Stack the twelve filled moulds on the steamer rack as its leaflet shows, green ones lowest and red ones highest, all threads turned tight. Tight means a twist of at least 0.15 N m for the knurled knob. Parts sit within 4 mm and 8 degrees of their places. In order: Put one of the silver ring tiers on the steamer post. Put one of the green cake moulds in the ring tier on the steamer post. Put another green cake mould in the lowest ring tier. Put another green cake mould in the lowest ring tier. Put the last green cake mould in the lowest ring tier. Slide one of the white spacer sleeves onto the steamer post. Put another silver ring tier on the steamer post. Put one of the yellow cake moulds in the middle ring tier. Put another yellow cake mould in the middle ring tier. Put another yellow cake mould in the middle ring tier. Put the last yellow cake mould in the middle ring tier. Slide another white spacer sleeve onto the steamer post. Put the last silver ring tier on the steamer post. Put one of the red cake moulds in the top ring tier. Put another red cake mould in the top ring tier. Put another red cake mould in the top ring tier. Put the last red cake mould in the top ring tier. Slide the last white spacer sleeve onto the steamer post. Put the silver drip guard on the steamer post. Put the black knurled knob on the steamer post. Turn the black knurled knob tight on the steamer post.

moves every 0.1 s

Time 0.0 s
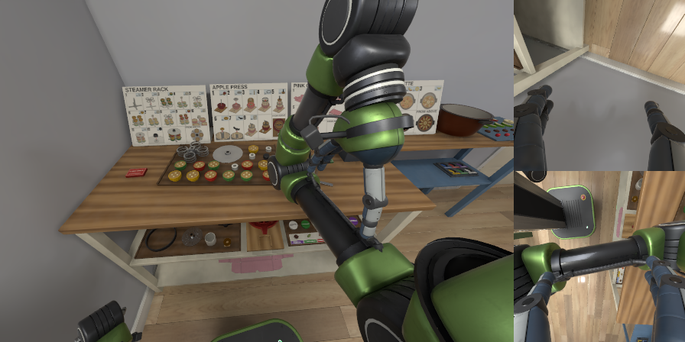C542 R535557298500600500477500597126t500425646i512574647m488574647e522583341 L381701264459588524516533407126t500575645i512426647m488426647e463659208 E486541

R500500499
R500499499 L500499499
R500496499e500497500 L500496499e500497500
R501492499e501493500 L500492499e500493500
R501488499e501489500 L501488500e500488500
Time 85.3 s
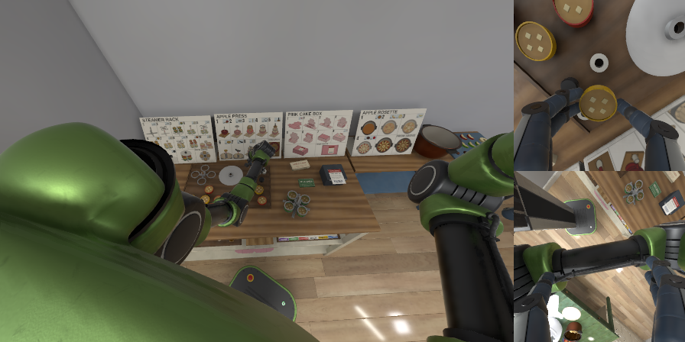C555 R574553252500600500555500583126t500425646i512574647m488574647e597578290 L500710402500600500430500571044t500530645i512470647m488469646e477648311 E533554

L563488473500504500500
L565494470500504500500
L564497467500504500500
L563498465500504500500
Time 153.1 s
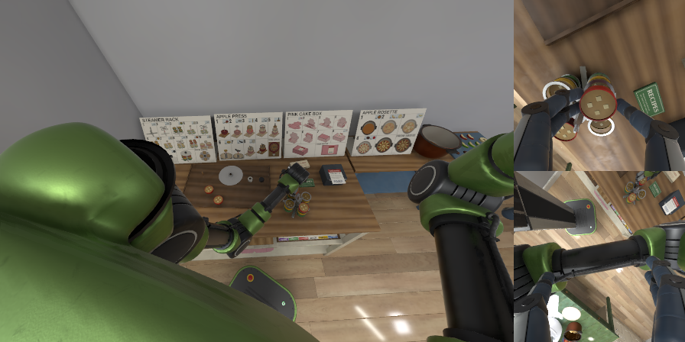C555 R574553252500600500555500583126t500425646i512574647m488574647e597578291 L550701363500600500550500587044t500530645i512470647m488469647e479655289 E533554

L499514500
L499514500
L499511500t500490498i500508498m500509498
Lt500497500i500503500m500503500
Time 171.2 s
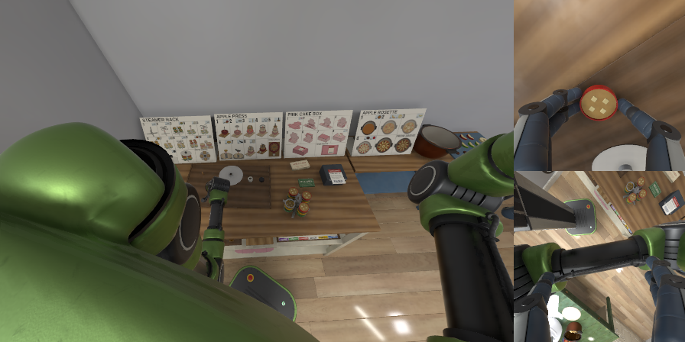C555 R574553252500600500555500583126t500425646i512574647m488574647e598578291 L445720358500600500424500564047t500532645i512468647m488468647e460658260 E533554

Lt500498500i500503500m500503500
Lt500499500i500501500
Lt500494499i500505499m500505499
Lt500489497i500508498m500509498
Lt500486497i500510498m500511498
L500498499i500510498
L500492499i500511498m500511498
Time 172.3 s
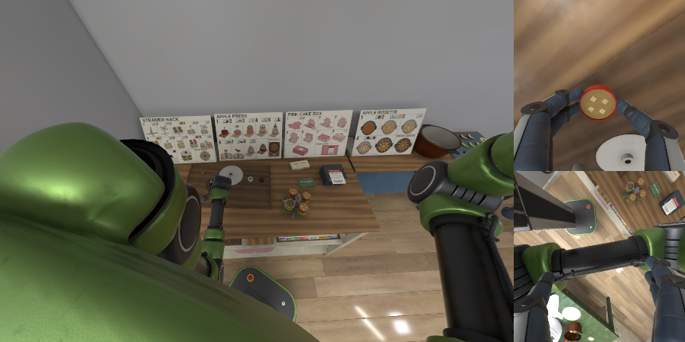C555 R574553252500600500555500583126t500425646i512574647m488574647e598578291 L449714357500600500425500566043t500530645i512470646m488470647e459658259 E533554

L558479492500510500500
L566485492500511500500
L569487492500511500500
L570489492500511499500
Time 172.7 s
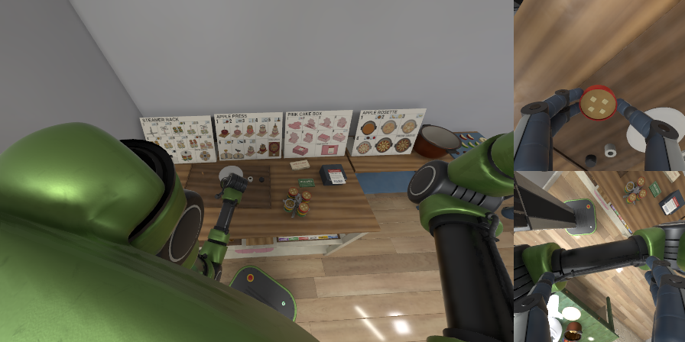C555 R574553252500600500555500583126t500425646i512574647m488574647e597578291 L466709355499600501432499573043t500530645i512470646m488470647e456658259 E533554

L570489492500511499500
L570489491500511499500
L570489491499511499500
L570488491499510499500
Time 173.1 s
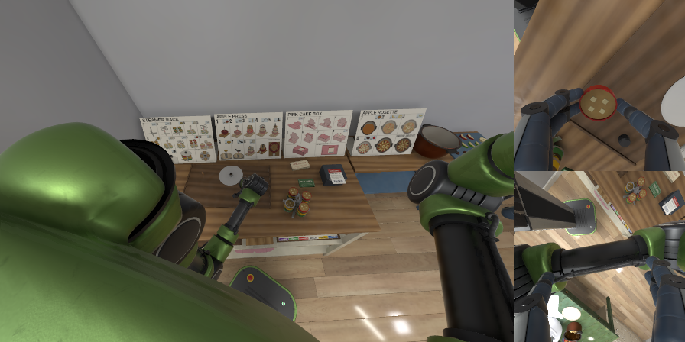C555 R574553252500600500555500583126t500425646i512574647m488574647e597578291 L491705352499600501442499582043t500530645i512470646m488470647e456659265 E533554

L570488492499509499500
L570488492500508499500
L570489492500507499500
L570489492500506499500
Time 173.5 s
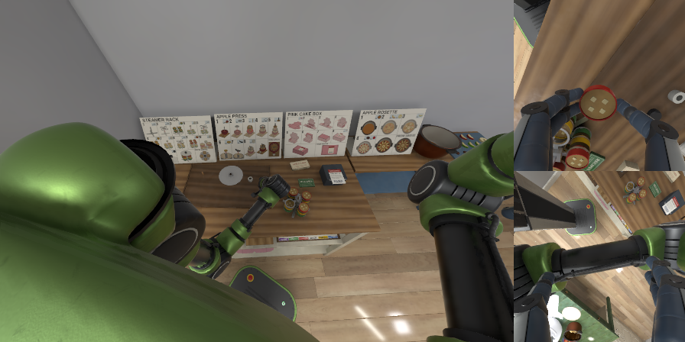C555 R574553252500600500555500583126t500425646i512574647m488574647e597578291 L514701350499600501450499587043t500530645i512470646m488470647e463659273 E533554

L569489491499505499500
L567490491499504499500
L561493492499504499500
L545500494
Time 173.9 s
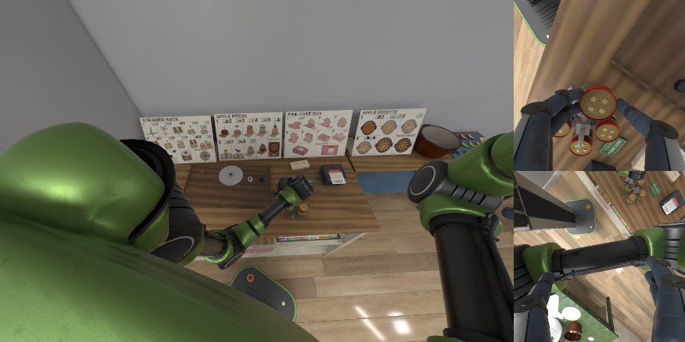C555 R574553252500600500555500583126t500425646i512574647m488574647e597578291 L536698347500600500455499589043t500530645i512470646m488470647e474657281 E533554

L528506496
L513507498
hold
hold
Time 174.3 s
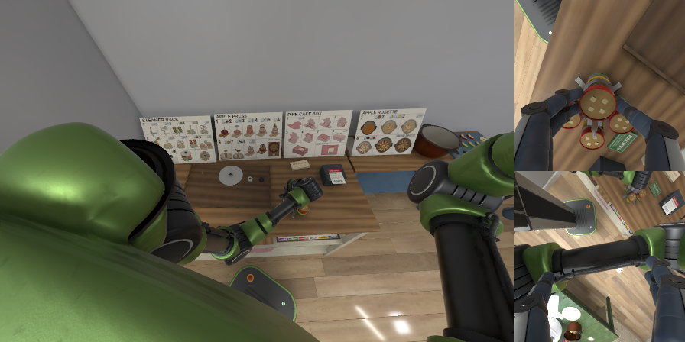C555 R574553252500600500555500583126t500425646i512574647m488574647e597578291 L543700346500600500456500590043t500530645i512470646m488470647e479656283 E533554

hold
hold
L499503499
L499507499
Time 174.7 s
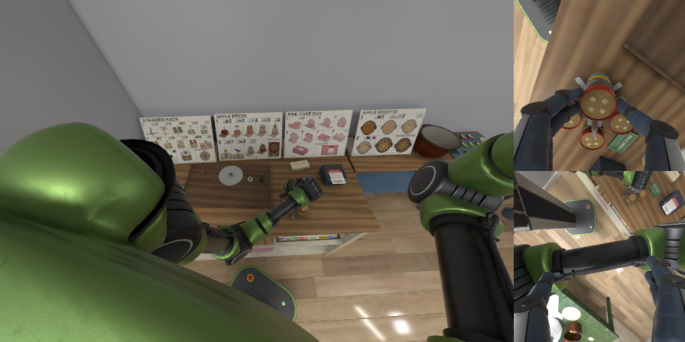C555 R574553252500600500555500583126t500425646i512574647m488574647e597578291 L543701346500600500456500590043t500530645i512470646m488470647e479656283 E533554

L499512499
L499515500
L500515500
L500512500t500491498i500508498m500508498
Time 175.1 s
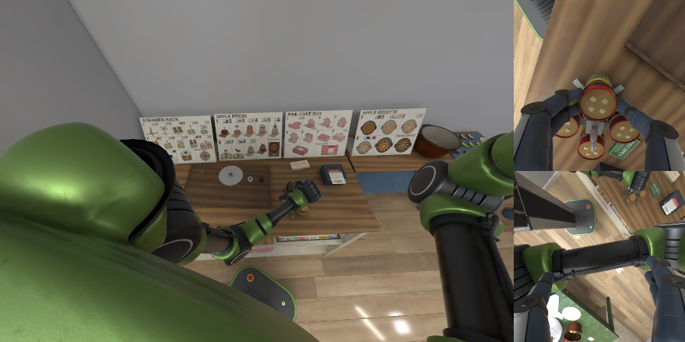C555 R574553252500600500555500583126t500425646i512574647m488574647e597578291 L543706346500600500456500590043t500530645i512470646m488470647e479656283 E533554

L500507499501500500500t500497500i500503500m500503500
Lt500501500i500499500m500499500
L499500499t500502500i500498500m500498500
Lt500503500i500497500m500497500
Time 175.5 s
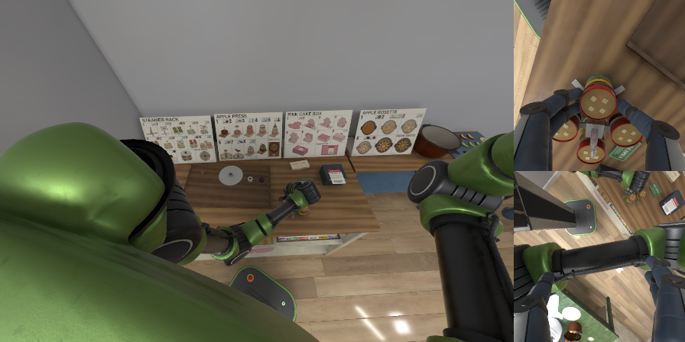C555 R574553252500600500555500583126t500425646i512574647m488574647e597578291 L543707346500600501456499590047t500532645i512468647m488468647e478656283 E533554

Li500497500m500497500
Li500498500
Lt500502500
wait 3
L499493499
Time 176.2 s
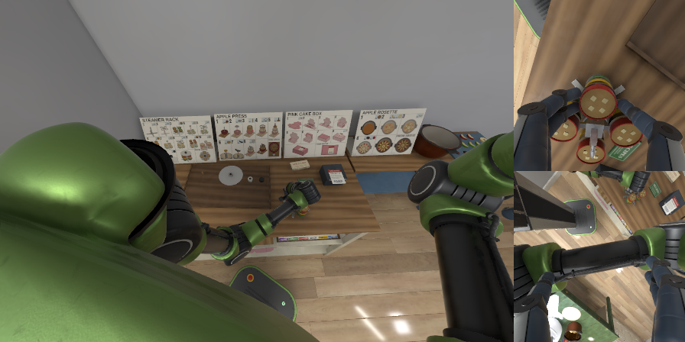C555 R574553252500600500555500583126t500425646i512574647m488574647e597578291 L543707347500600501456499590052t500535645i512466647m488466647e478656283 E533554

L498486500
L491476506
L483471514499501500500t500496500i500504500m500504500
L470478525499502500500t500495500i500505500m500505500
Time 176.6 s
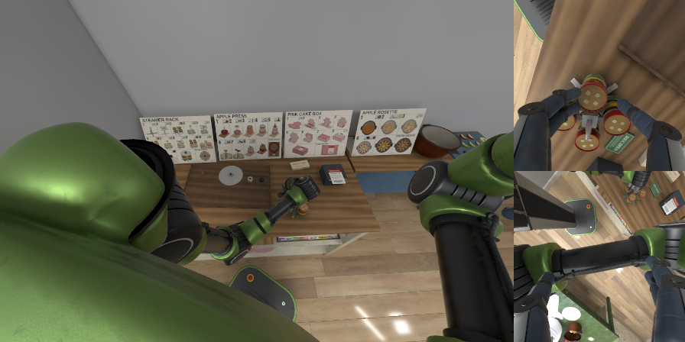C555 R574553252500600500555500583126t500425646i512574647m488574647e597578291 L540700349500600500457500590049t500533645i512467647m488467647e478656283 E533554

L459490534499503500500i500505500m500505500
L452502540500504500500t500495500i500505500m500506500
L449510543500504500500t500499500i500501500m500501500
L449514543501505500500t500495499i500504499m500504499
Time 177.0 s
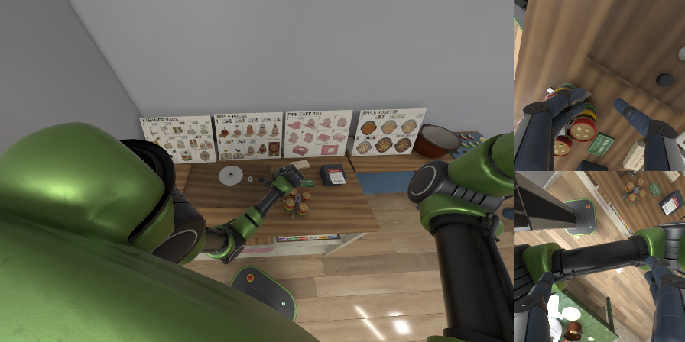C555 R574553252500600500555500583126t500425646i512574647m488574647e597578291 L528700360500600499460501592040t500529645i512472647m488472647e474657284 E533554

L449515543501505500500t500498500i500503500m500503500
L449516542501505500500t500496499i500503499m500504499
L449516542501505500500t500500501i500501500m500501500
L449516542501505500500
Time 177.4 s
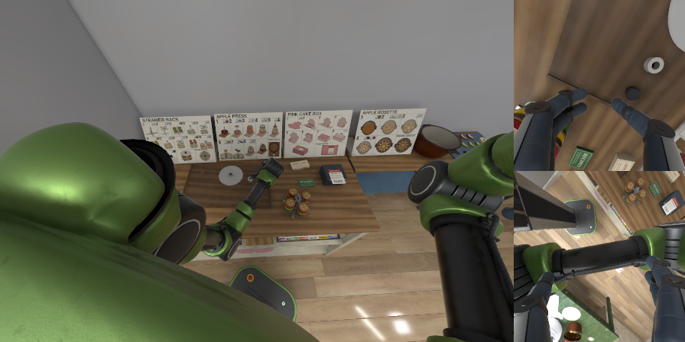C555 R574553252500600500555500583126t500425646i512574647m488574647e597578291 L509706376500600499466501594034t500526645i512475646m488475646e470657287 E533554

L449515542501505500500
L452514540501505500500
L455513537501505501500
L465511529501505501500
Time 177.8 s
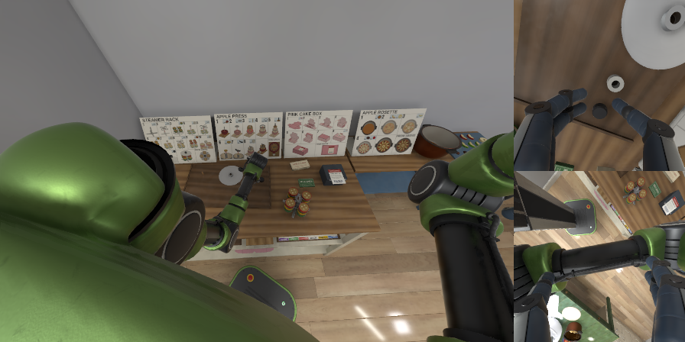C555 R574553252500600500555500583126t500425646i512574647m488574647e598578290 L494711390500600499471501596035t500527646i512475646m488475646e468656292 E533554

L475507520
L486504510501502500500
hold
hold
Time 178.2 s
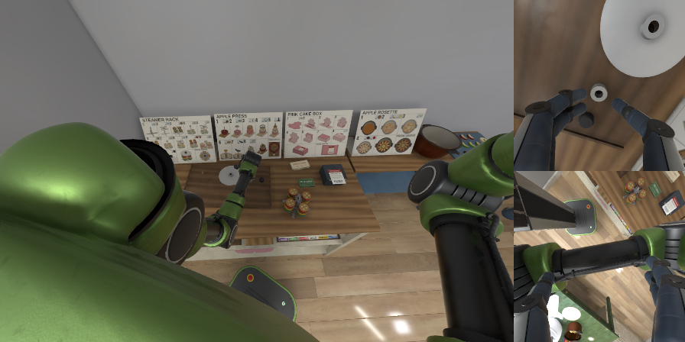C555 R574553252500600500555500583126t500425646i512574647m488574647e597578290 L490712394500600499474501597035t500527646i512475646m488475646e467655294 E533554

hold
hold
L500503499
L500508499
L500515499
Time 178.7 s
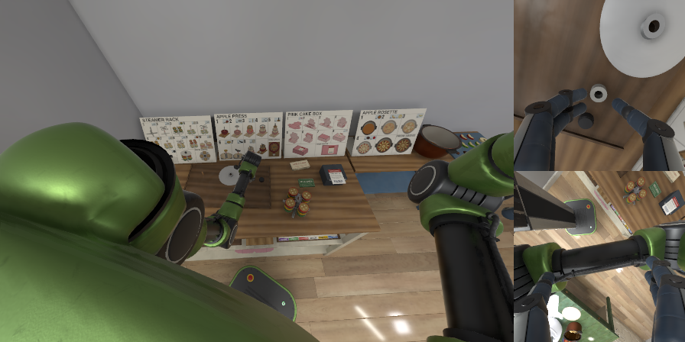C555 R574553252500600500555500583126t500425646i512574647m488574647e597578290 L490713394500600500474500597035t500527646i512475646m488475646e467655294 E533554

L501519499
L501519500
L500515499501500500500
hold
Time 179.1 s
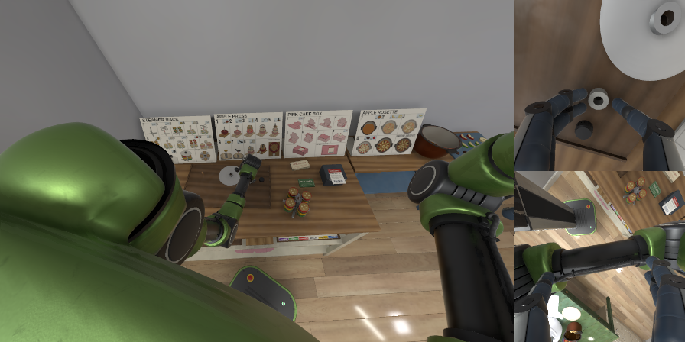C555 R574553252500600500555500583126t500425646i512574647m488574647e597578290 L490719394500600500474500597035t500527646i512475646m488475646e467655295 E533554

hold
L500501499
Lt500495499i500503500m500504500
Lt500488499i500511500m500511500
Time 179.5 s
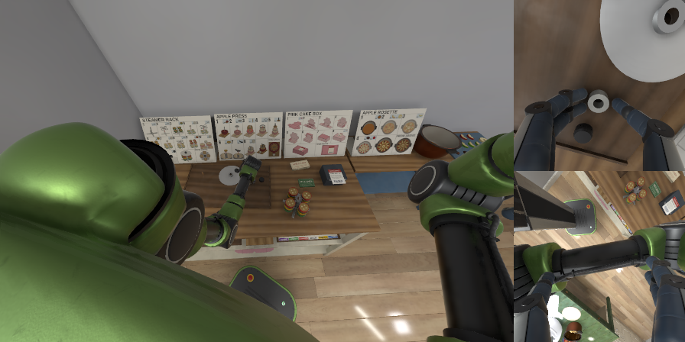C555 R574553252500600500555500583126t500425646i512574647m488574647e597578291 L490721394500600500474500597034t500526646i512475646m488475646e467655295 E533554

Lt500491500i500508501m500508501
Lt500497499i500502499m500502499
Lt500495498i500502499m500504498
Lt500492496i500505497m500506497
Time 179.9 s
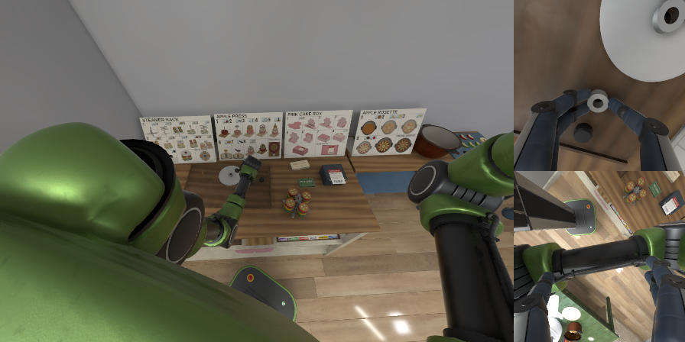C555 R574553252500600500555500583126t500425646i512574647m488574647e597578291 L490721394500600500474500597023t500520645i512480646m488480647e467655295 E533554

L500498499i500505498
L500491499t500492497i500507498m500508497
L502483498500501500500t500492498m500508498
L512472491500503500500
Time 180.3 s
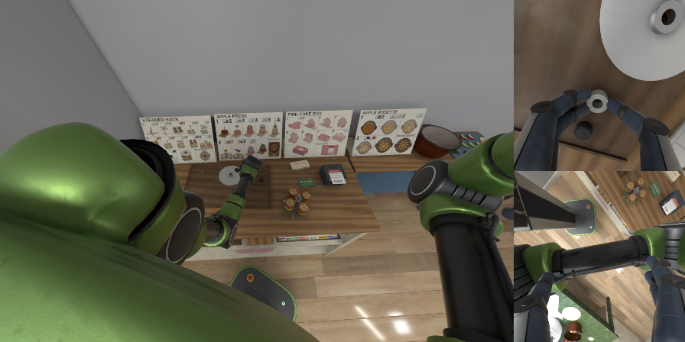C555 R574553252500600500555500583126t500425646i512574647m488574647e597578290 L490719394500600500474500597021t500519644i512481646m488481646e467655294 E533554

L525465483500507500500
L540465473500511500500
L550470467500514500500t500491497m500508497
L557474463500515500500
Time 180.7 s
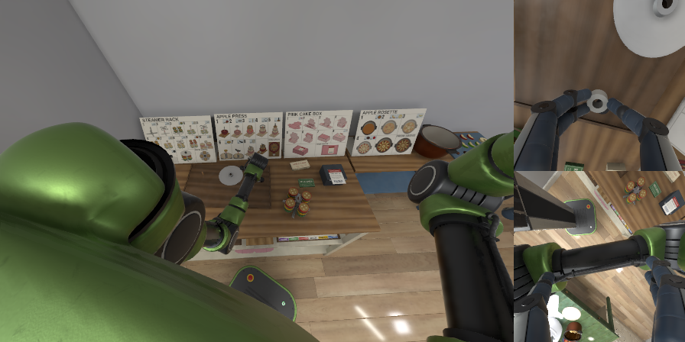C555 R574553252500600500555500583126t500425646i512574647m488574647e597578290 L501708387500600501484499599021t500519645i512481646m488481646e468656290 E533554

L559476461499516500500i500507498
L560476461499516500500
L560476461499517500500
L560477461500517499500
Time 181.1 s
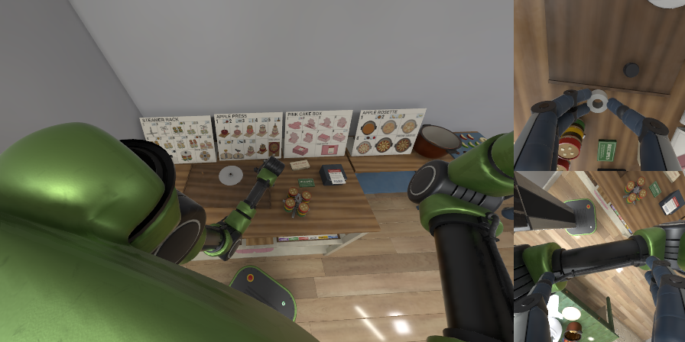C555 R574553252500600500555500583126t500425646i512574647m488574647e597578291 L520700375499600501502499600021t500519645i512481646m488481646e471657286 E533554

L559477461500517499500
L559477461500517499500
L559476461499517500500
L558478462499516500500
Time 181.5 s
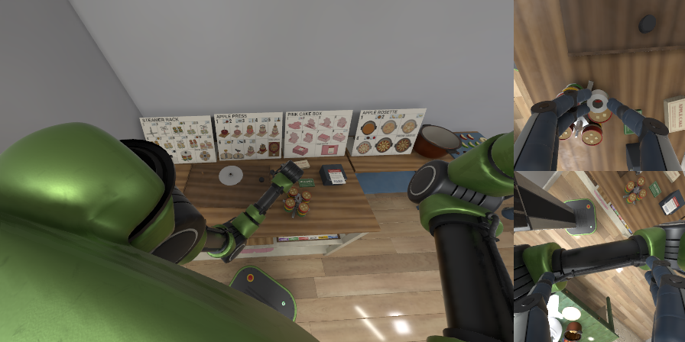C555 R574553252500600500555500583126t500425646i512574647m488574647e597578291 L539693362500600501521499598021t500519645i512481646m488481646e475656285 E533554

L554482465499515500500
L541492473499511499500
L526501481499507499500
L513505490
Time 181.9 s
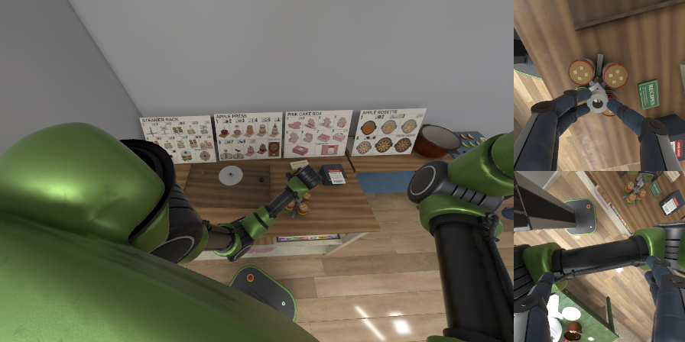C555 R574553252500600500555500583126t500425646i512574647m488574647e597578291 L554690353500600500534500594021t500519645i512481646m488481646e480655286 E533554

hold
hold
hold
hold
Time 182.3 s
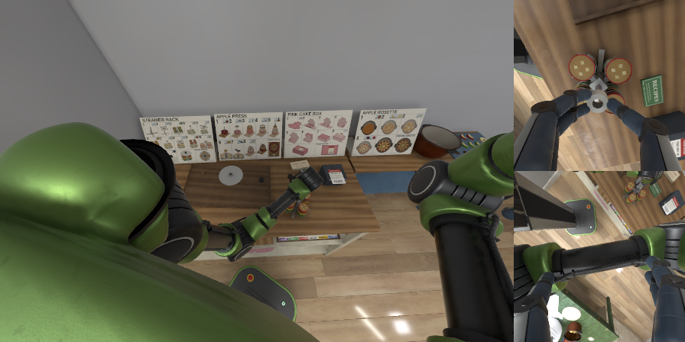C555 R574553252500600500555500583126t500425646i512574647m488574647e597578291 L555691352500600500535500594021t500519645i512481646m488481646e481655286 E533554

L499504500
L498508500
L498512500
L498514500
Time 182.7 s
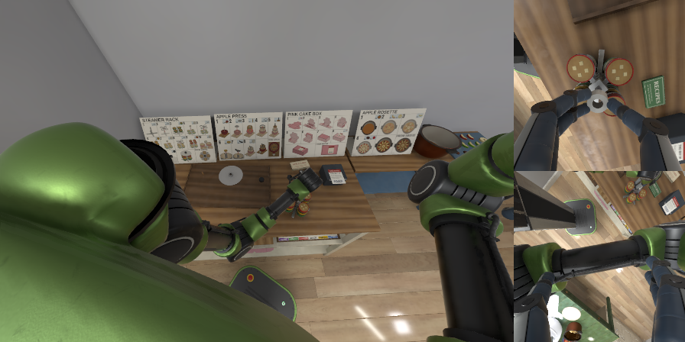C555 R574553252500600500555500583126t500425646i512574647m488574647e597578291 L555693352500600500535500594021t500519645i512481646m488481646e480655286 E533554

L499515500
L499515500
L499516499
L499517499
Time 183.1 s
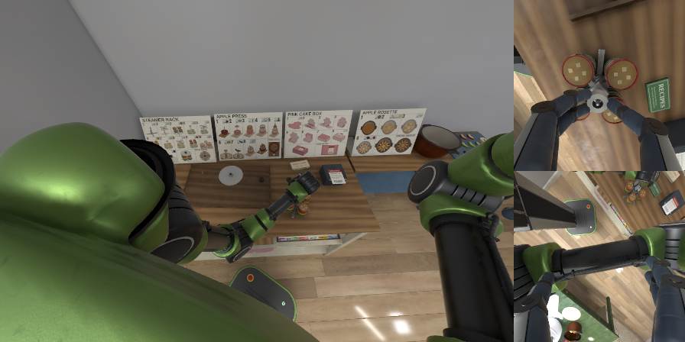C555 R574553252500600500555500583126t500425646i512574647m488574647e597578291 L555699352500600500535500594021t500519645i512481646m488481646e479656285 E533554

L499515499
L499513499t500493498i500505499m500506499
Lt500498499i500502499m500502499
Lt500501500i500499500m500499500
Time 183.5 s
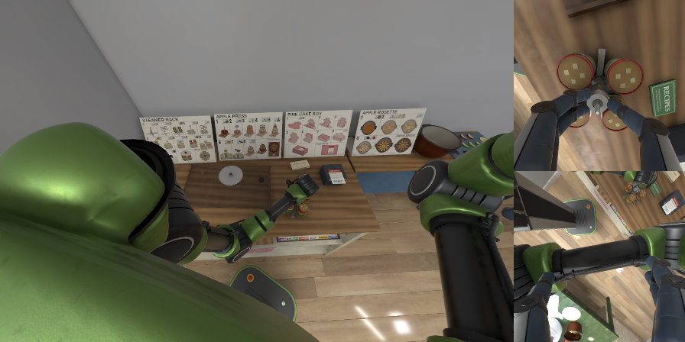C555 R574553252500600500555500583126t500425646i512574647m488574647e597578291 L555703352500600500535500594022t500519645i512480646m488480646e479656285 E533554

Lt500502500i500498500m500498500
Lt500502500i500498500m500498500
hold
hold
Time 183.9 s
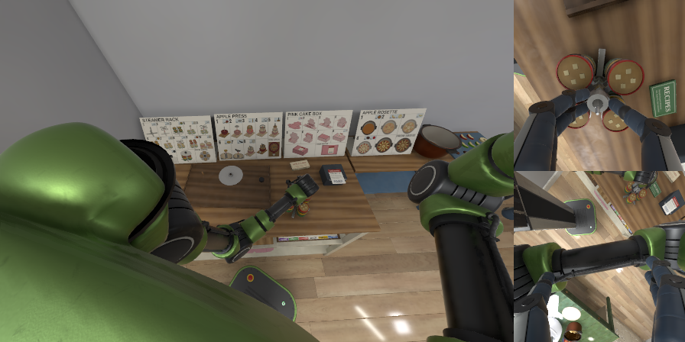C555 R574553252500600500555500583126t500425646i512574647m488574647e597578291 L555703352500600500535500594027t500522645i512478646m488478646e479656285 E533554

Lt500501500
Lt500502500i500499500m500499500
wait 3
L500492499
L497484501
L484478508501498500500
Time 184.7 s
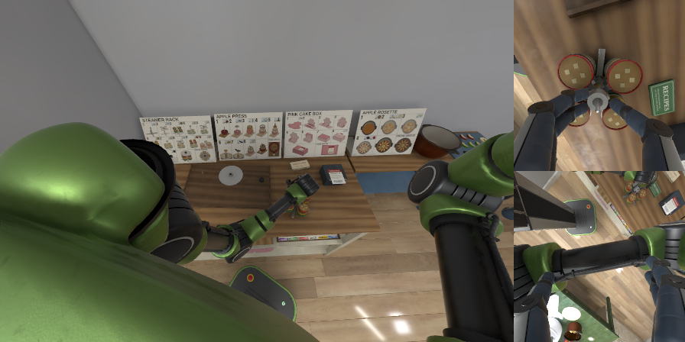C555 R574553252500600500555500583126t500425646i512574647m488574647e597578291 L555701352500600500535500594029t500524645i512477646m488477646e479656285 E533554

L468479516501494500500t500501500i500499500
L451489524500491500500t500498500i500502500m500502500
L441499529500489500500t500499500i500501500m500501500
L435507532500488501500t500497500i500502500m500502500
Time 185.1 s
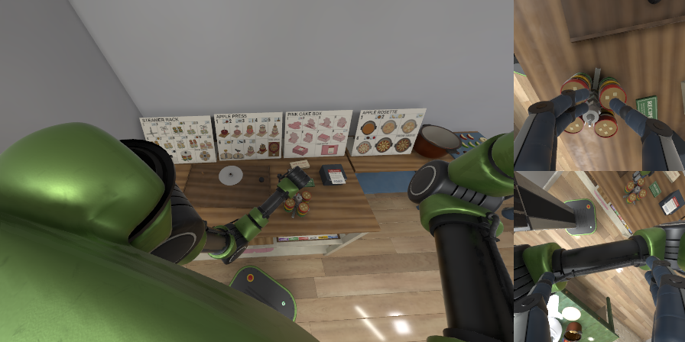C555 R574553252500600500555500583126t500425646i512574647m488574647e597578291 L542697359501600500528500596028t500523645i512478646m488478646e474657284 E533554

L433511533500487501500t500501500i500499500m500499500
L433512534500486501500m500499500
L433512533500486500500i500499500
L433512534501485500500
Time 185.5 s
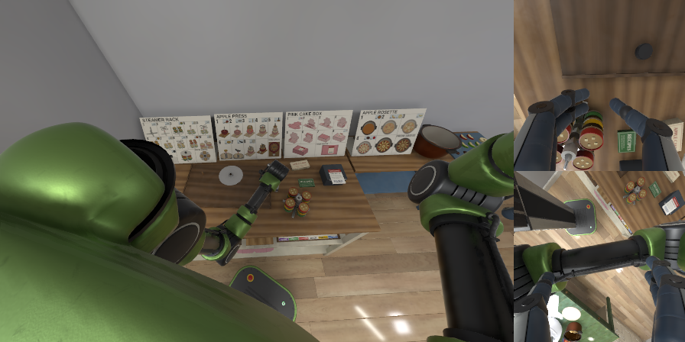C555 R574553252500600500555500583126t500425646i512574647m488574647e597578291 L521700370500600500513500599029t500523645i512478646m488478646e469658283 E533554

L433512533501486501500
L433512533501486501500m500501500
L433512533501486501500
L433512533501486501500
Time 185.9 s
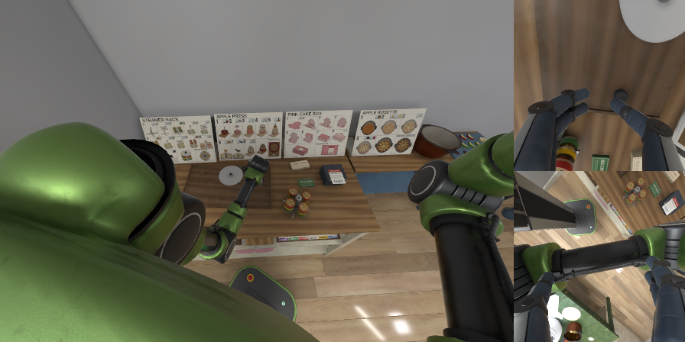C555 R574553252500600500555500583126t500425646i512574647m488574647e597578291 L500705381500600500497500600029t500524645i512478646m488478646e466658285 E533554

L433512533500486501500
L433512534500487501500
L434511534501488500500
L435511532501489500500
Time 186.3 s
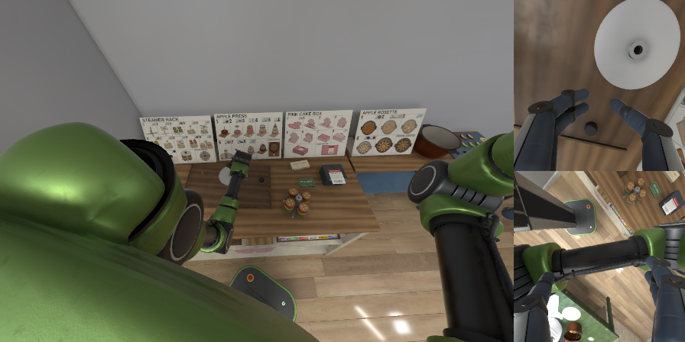C555 R574553252500600500555500583126t500425646i512574647m488574647e597578291 L481708391500600499484501599029t500524645i512478646m488478646e464657291 E533554

L439510530501489500500
L451508524501492501500
L465505517501494501500
L481502509
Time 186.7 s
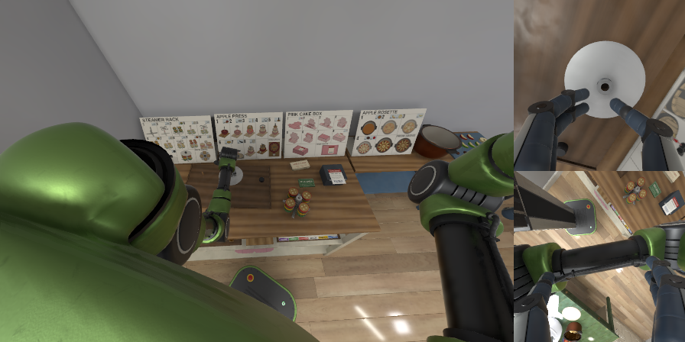C555 R574553252500600500555500583126t500425646i512574647m488574647e598578290 L462712401500600500473500596029t500524645i512478646m488478646e461655298 E533554

hold
hold
L499499499
hold
hold
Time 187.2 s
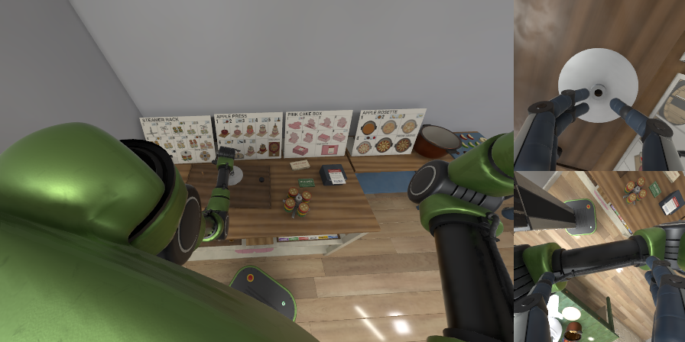C555 R574553252500600500555500583126t500425646i512574647m488574647e597578290 L459712403500600501471499596029t500524645i512478646m488478646e460654299 E533554

hold
L501507498499499500500
L502514498
L502518498
L501518499
